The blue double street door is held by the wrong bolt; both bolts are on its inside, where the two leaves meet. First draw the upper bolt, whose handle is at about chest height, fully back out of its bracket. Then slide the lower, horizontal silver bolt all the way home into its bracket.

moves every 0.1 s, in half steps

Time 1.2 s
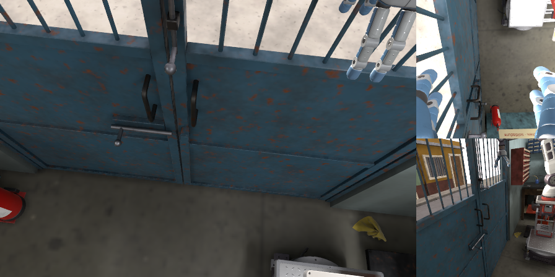C564 R563582344500600501489501401126t518426647i518574647m482574647r482426647e577523250

hold
R490504498503496496500t500504500i500496500m500496500r500504500
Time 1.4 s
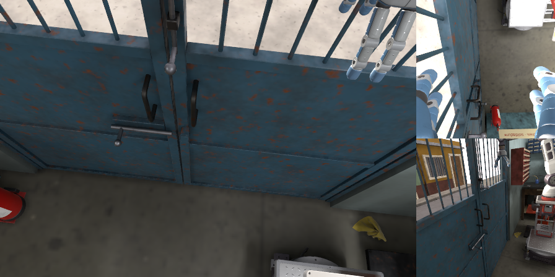C564 R563582344501600501489501401126t518426647i518574647m482574647r482426647e577523250

R474512495508490489500t500507500i500493500m500493500r500507500
R459520490516482481500t500510500i500490500m500490500r500510500
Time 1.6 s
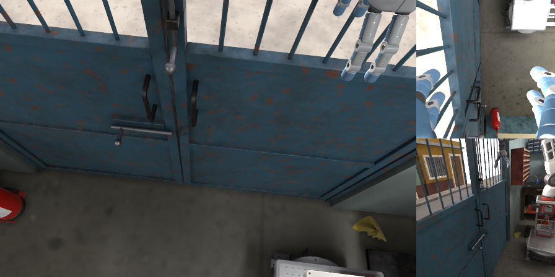C564 R560584343505600504493504400121t518432647i518568647m482568647r482432647e576523249

R449526488519478477500t500510500i500490500m500490500r500510500
R445528487521478476500t500509500i500490500m500490500r500510500
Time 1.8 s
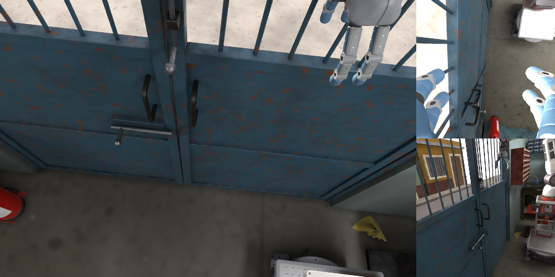C564 R555586342513599512502512401108t518438647i518562647m482562647r482438647e575522245

R443530489522478474500t500507500i500489500m500489500r500511500
R444528487522476474500t500505500i500489500m500489500r500511500
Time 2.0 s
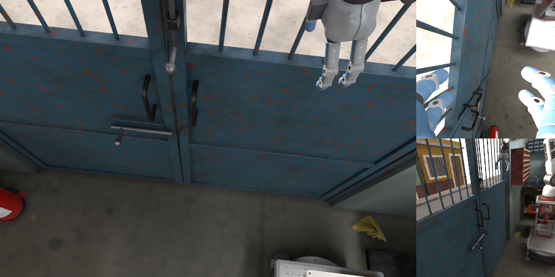C564 R550589341521596520510519402097t518443647i518555647m482555647r482445647e573522243

R443528489519476475500t500505500i500489500m500489500r500511500
R445530489519476475500t500506500i500489500m500489500r500511500
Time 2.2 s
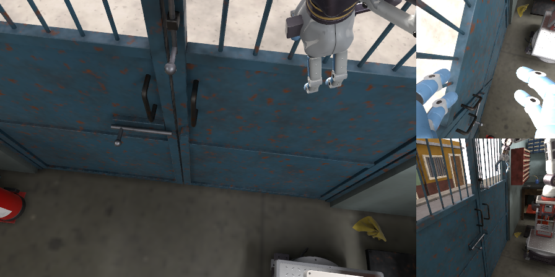C564 R545592341527592528520523405087t518446647i518549647m482549647r482451647e572521240

R445532489521476476500t500507500i500489500m500489500r500511500
R445530487522476474500t500508500i500489500m500489500r500511500
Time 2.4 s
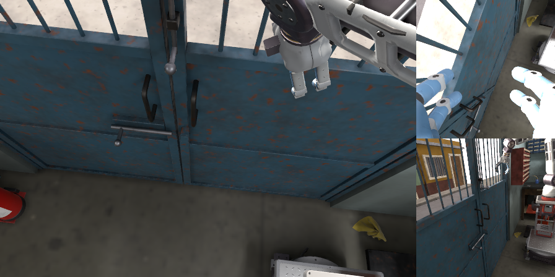C564 R539595340532587538530528409076t518450647i518542647m482542647r482458647e570521239

R445530487522476474500t500509500i500489500m500489500r500511500
R445532489519476475500t500509500i500495500m500495500r500505500
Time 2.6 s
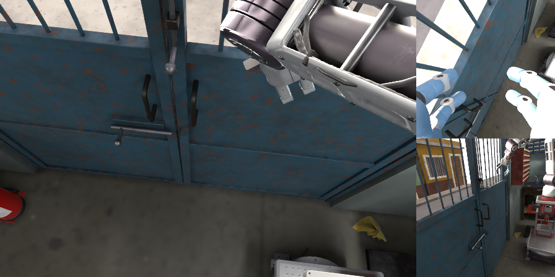C564 R534598339536581546540531414065t518456647i518536647m482536647r482464647e568522239

R447530489519476475500t500509500i500495500m500495500r500505500
R447530489521476476500t500509500
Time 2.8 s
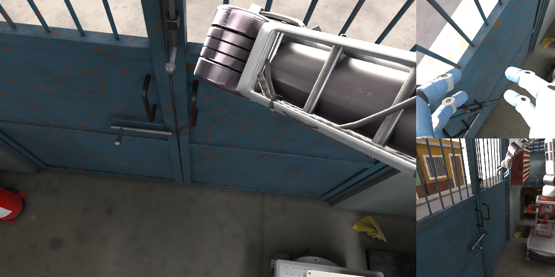C564 R528600338539574555550533420057t518461647i518534647m482534647r482466647e565522239

R447530489521476476500t500505500
R447532489521476476500t500501499i500498499m500498499r500502499
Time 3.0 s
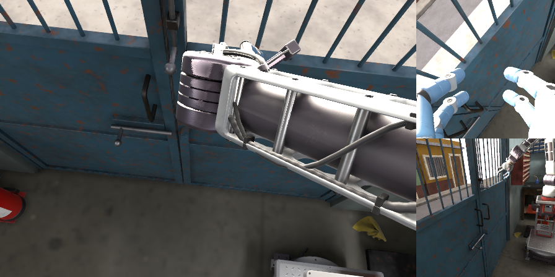C564 R524602338540568561557534425053t518465647i518533647m482533647r482467647e562523240

R447532489520476473500t500502500i500500499m500500499r500500499
R447532489520476473500t500502500
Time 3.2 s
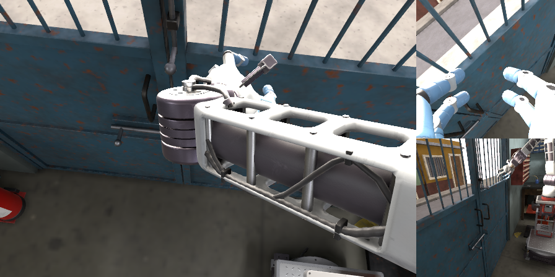C564 R518606337541558571568533434051t518465647i518532646m482532646r482468646e558524241

R449532492521476476500i500501500m500501500r500499500
R449532492521476476500
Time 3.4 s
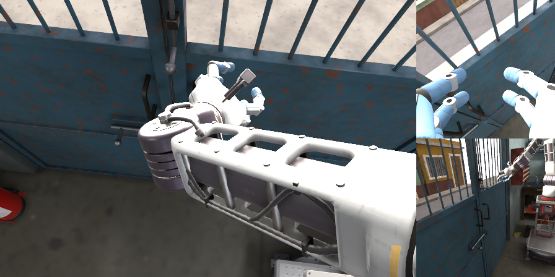C564 R514608336540551576574532440051t518467647i518533646m482533646r482467646e553525242

R449532492521476476500
R446532493520478473500
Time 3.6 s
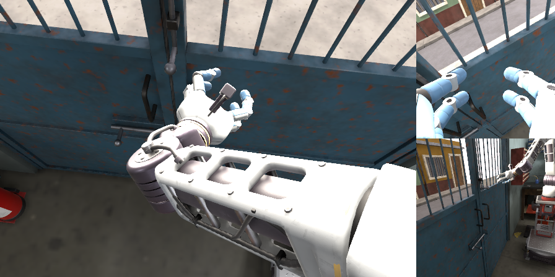C564 R507612335536540584583528451051t518467647i518533646m482533646r482467646e548527243

R450532494520478473500
R448532494521476476500
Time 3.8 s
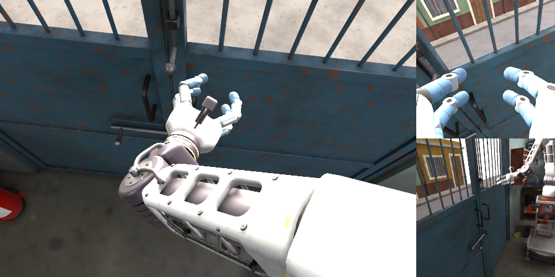C564 R502615335533531589588523459051t518467647i518533646m482533646r482467646e541530245

R450530494521474476500
R450532496521476476500
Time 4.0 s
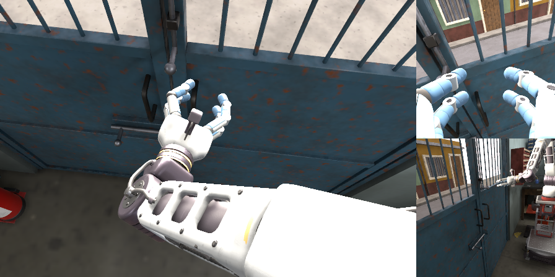C564 R497617335529524593592519466051t518467647i518533646m482533646r482467646e536533246

R449532498522476474500
R449532500522476474500
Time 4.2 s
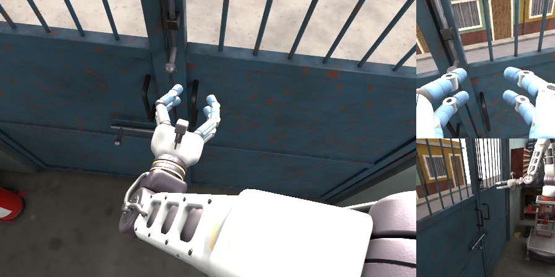C564 R491620334521512597597511477051t518467647i518533646m482533646r482467646e529536248

R451530502520476473500
R455528509516482481500
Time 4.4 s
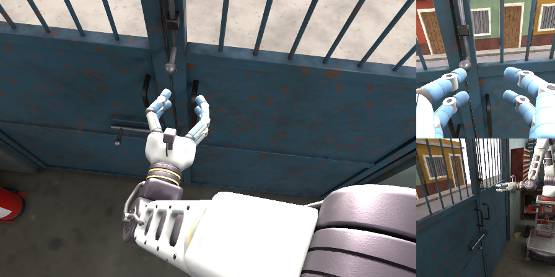C564 R486623335514504599599504485051t518467647i518533646m482533646r482467646e524541250

R464522515511488488500
R477514514505494493500
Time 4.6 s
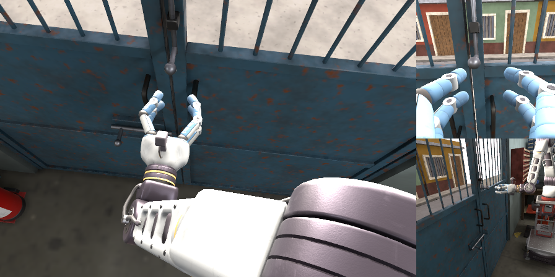C564 R483625336512501599599501488051t518467647i518533646m482533646r482467646e520544252

hold
R498502502500498500500
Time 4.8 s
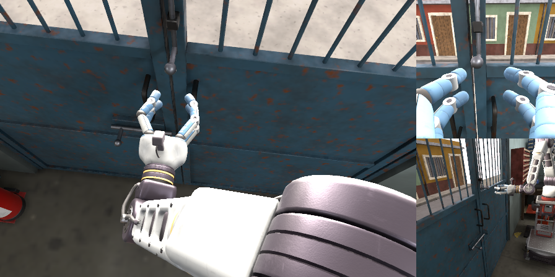C564 R481625337511500599599500489051t518467647i518533646m482533646r482467646e519545253

hold
hold
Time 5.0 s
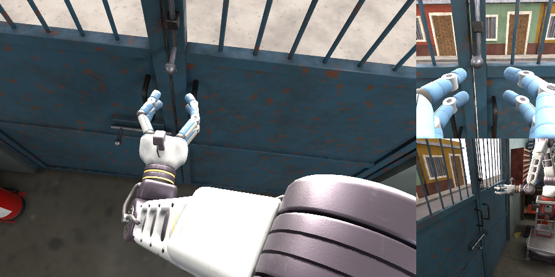C564 R481626337510500599599500490051t518467647i518533646m482533646r482467646e519545253

R495494517t500502500i500498500m500498500r500502500
R488488538t500506500i500495500m500495500r500505500
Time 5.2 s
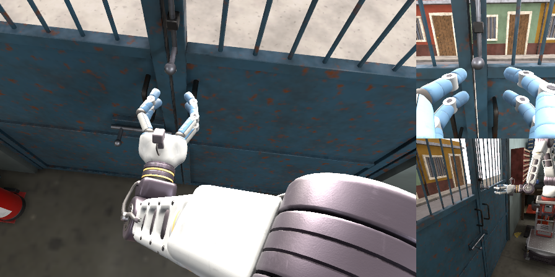C564 R481625339510500599599500490049t518468647i518532646m482532646r482468646e519545253

R485484564t500509500i500492500m500492500r500508500
R486484579t500506500i500490500m500490500r500510500
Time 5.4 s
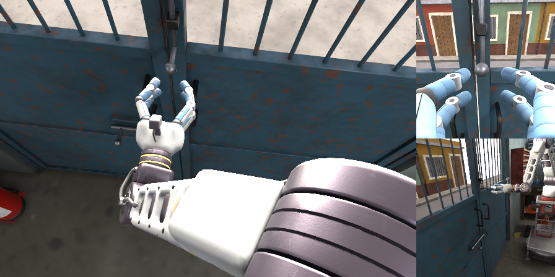C564 R479623346511500599599500489038t518474647i518528646m482528646r482472646e520546256

R493488578t500506500i500495500m500495500r500505500
R498494563t500506500i500496500m500496500r500504500
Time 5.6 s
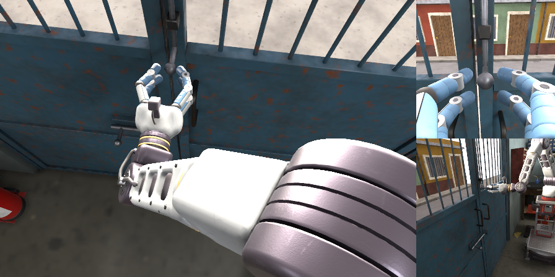C564 R479622354511500599599500489032t518476647i518524646m482524646r482476646e520547260

R501498545i500496500m500496500r500504500
R502498531t500506500i500496500m500496500r500504500
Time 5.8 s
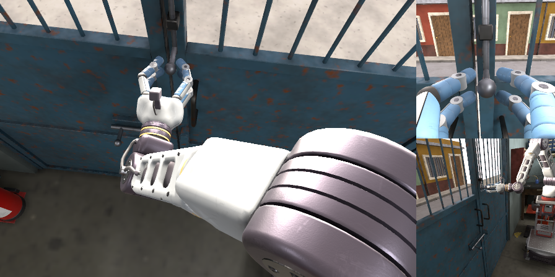C564 R479622358511500599599500489026t518480647i518522646m482522646r482478646e521548262

R501498516t500506500i500496500m500496500r500504500
Rt500506500i500496500m500496500r500504500
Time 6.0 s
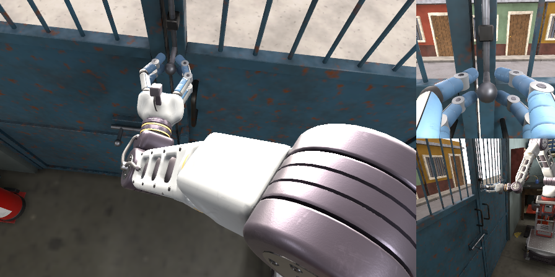C564 R479622359511500599599500489020t518484647i518520646m482520646r482480646e521548263

Rt500506500i500496500m500496500r500504500
Rt500506500i500496500m500496500r500504500
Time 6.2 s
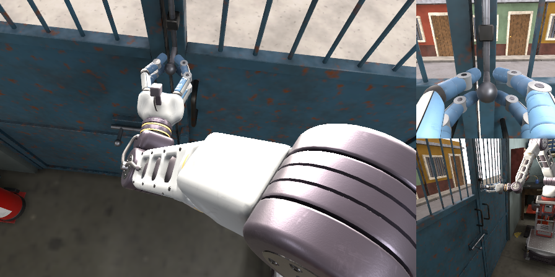C564 R479622359510500599599500490014t518488647i518517646m482517646r482483646e521548263

Rt500506500i500496500m500496500r500504500
Rt500506500i500496500m500496500r500504500
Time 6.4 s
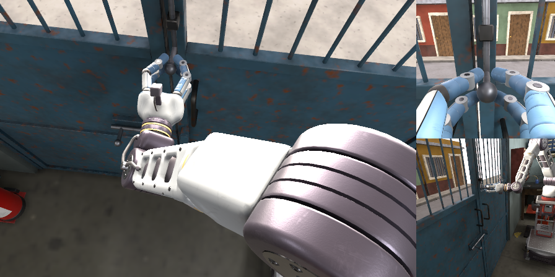C564 R479622359510500599599500490008t518491647i518515646m482515646r482485646e521548263

Rt500505500i500496500m500496500r500504500
Rt500504500i500496500m500496500r500504500
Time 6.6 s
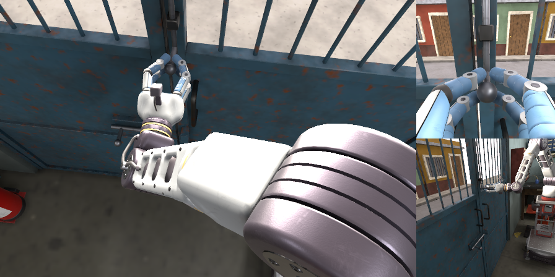C564 R479622359510500599599500490003t518495647i518513646m482513646r482487646e521548263

R502502500i500495500m500495500r500504500
Ri500495500m500495500r500505500
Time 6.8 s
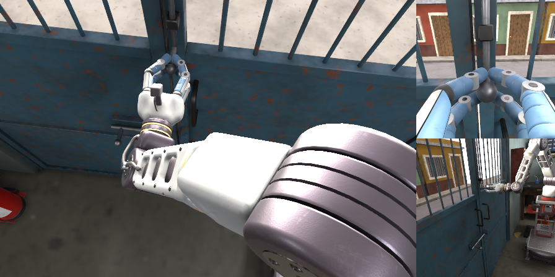C564 R479622359510500599599500490000t518496647i518511647m482510647r482489646e521548263

R502510502i500495500m500495500r500505500
R502522502i500495500m500495500r500505500
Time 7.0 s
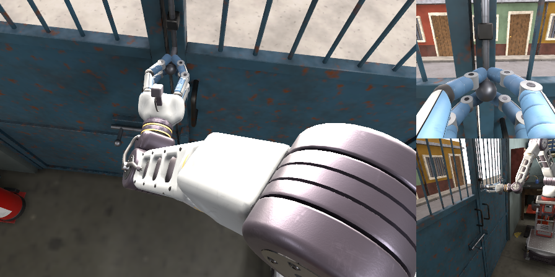C564 R479623359510500599599500490000t519495647i518509647m482508647r482492647e521549263

R502538502t500501499i500498499m500499500r500501500
R502554500t500511495i500488494m500489495r500510495
